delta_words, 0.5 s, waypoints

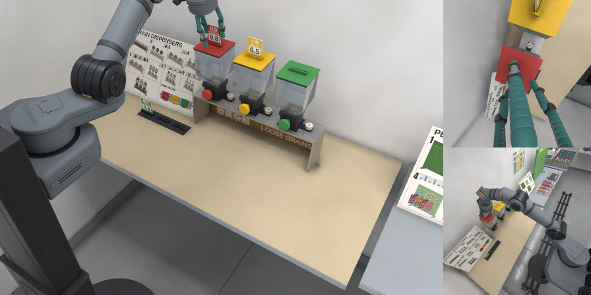R -41 734 1355, 17 95 27, 48 16 -86, 66. Base. Camera 1164, 0 69 72, 100 1 0

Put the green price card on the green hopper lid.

R right 0 tipaway 0 open 14 B500500500
